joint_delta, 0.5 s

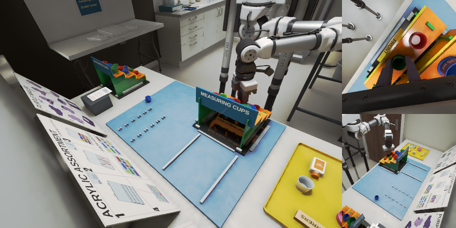R joints -84 96 90 140 -95 -92 -11, 527 92 93, -7 7 -99, 71 71 0, 29. Torso joints 671. Base. Camera 1145 234 554, -56 -51 -66, -61 79 -9

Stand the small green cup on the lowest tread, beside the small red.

R500500500499500500500515 B500500500
